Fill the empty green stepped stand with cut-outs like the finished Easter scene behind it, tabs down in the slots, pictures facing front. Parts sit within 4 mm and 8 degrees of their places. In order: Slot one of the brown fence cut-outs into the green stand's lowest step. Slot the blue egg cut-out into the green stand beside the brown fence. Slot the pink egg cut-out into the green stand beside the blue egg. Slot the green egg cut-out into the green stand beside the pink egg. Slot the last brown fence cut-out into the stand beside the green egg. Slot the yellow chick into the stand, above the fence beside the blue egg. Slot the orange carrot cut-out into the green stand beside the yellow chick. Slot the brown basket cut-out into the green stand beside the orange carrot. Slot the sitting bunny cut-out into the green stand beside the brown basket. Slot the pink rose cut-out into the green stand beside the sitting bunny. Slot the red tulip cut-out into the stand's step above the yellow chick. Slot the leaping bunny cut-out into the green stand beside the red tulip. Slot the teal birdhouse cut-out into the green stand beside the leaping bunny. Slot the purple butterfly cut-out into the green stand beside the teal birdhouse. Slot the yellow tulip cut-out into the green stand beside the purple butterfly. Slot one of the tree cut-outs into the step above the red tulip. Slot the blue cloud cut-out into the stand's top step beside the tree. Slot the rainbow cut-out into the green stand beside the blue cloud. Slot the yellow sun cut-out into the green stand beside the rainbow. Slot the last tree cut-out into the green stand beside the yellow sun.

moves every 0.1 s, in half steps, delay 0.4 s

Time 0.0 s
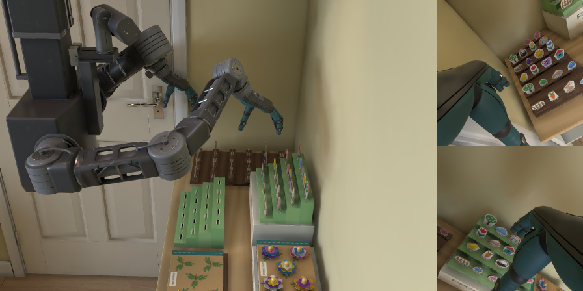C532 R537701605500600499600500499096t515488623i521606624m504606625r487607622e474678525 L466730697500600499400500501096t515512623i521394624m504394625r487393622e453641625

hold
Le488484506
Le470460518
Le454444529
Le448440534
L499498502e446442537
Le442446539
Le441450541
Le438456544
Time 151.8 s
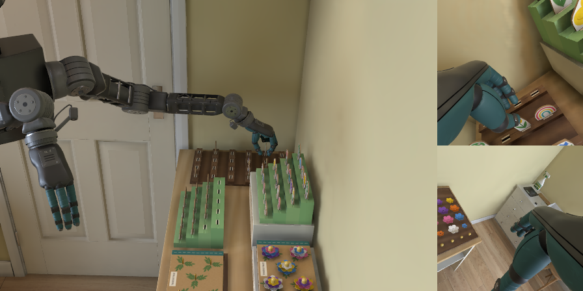C532 R424671465500600499549500413096t515488623i521606624m504606625r487607622e323648481 L550757658513599499401513505016t515468624i524438626m506438625r490460566e430709667

L500500500
hold
L500504500
L500514500
L500524500
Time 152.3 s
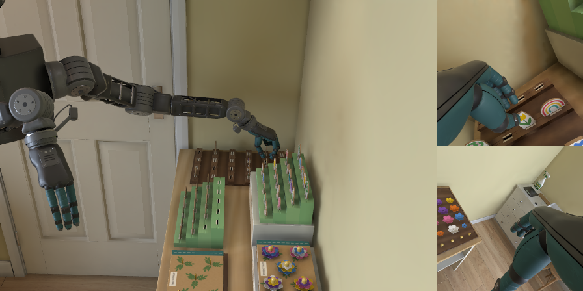C532 R424671465500600499549500413096t515488623i521606624m504606625r487607622e323648481 L553763661513599500401513505016t515468624i524438626m506438625r490460566e433709665

L500534502
L500534500t500495500i500506500m500505500
L500528500
L500518500i500506500m500505500
Lt500496500i500507500m500505500
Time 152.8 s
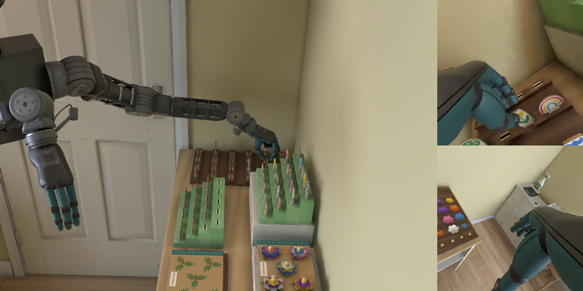C532 R424671465500600499549500413096t515488623i521606624m504606625r487607622e323648481 L553766661513599500401513505016t515468624i524438626m506438625r490460566e433710664

Lt500496500i500506500m500505500
Li500505499m500505500
Lt500499500m500501500
Lt500495498i499504498m500501498r500500499
Lt501490496i498506498m500503497r500500497
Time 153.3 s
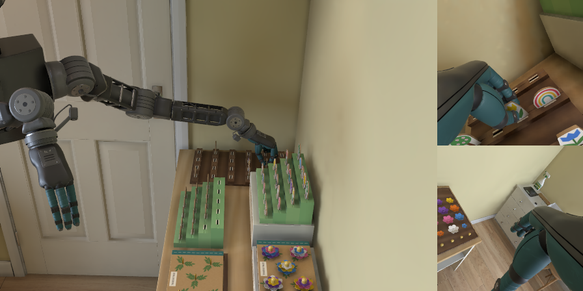C532 R424671465500600499549500413096t515488623i521606624m504606625r487607622e323648481 L553772661513599500401513505003t515463624i524446626m506445625r490460566e434711662

L500496500t501488496m500504498
L500488500r500500497
L498472500i498507497r500500497
L495450497m499504498
L484432490r500500497
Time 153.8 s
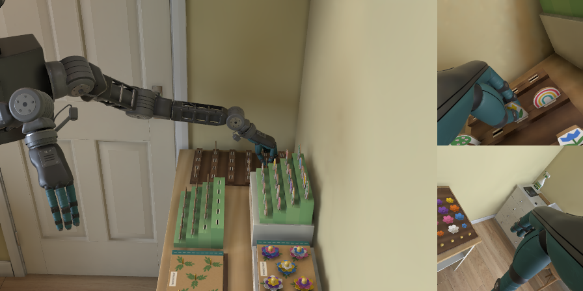C532 R424671465500600499549500413096t515488623i521606624m504606625r487607622e323648481 L553772661513599500401513505000t515461624i524448626m506447624r490460564e434711662

L460428477
L435436463i499506498r500499497
L415454448
L407470440500498502500
L407480430m500505498r500499498e426520510
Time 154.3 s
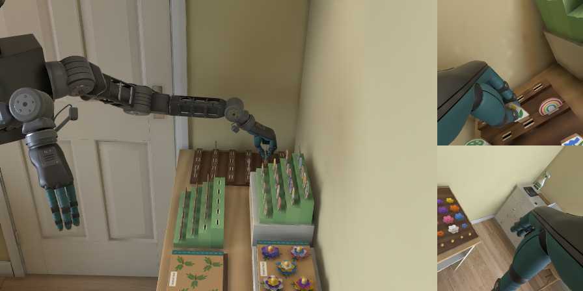C532 R424671465500600499549500413096t515488623i521606624m504606625r487607622e323648481 L551760660513599500401513505000t515461624i524449625m506447625r490460560e431710665

L413484421e438518503
L425484412e452520493
L436484402500498502500e470522487
L448484394
L455484391
